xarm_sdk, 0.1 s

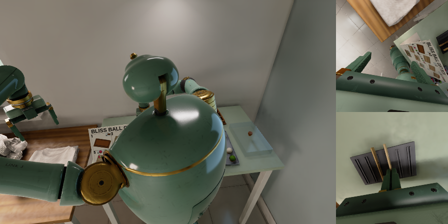R 492 -267 69, 1 0 -100, -64 -77 0, 2. L 425 277 433, 0 0 -100, 0 -100 0, 110. Base. Camera -295 303 891, 56 -56 -61, -72 -69 -3
right.set_servo_cartesian([492.0, -266.7, 68.8, -179.8, -0.4, -40.1])
right.set_gripper_position(16)
left.set_servo_cartesian([425.3, 277.4, 432.8, 179.9, -0.2, 0.0])
left.set_gripper_position(850)
base.move(0.0, 0.0, 0.0)

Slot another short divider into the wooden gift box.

right.set_servo_cartesian([471.0, -300.4, 85.5, -180.2, 0.1, -39.8])
right.set_gripper_position(1)
left.set_servo_cartesian([425.1, 277.1, 433.0, 179.9, -0.2, 0.0])
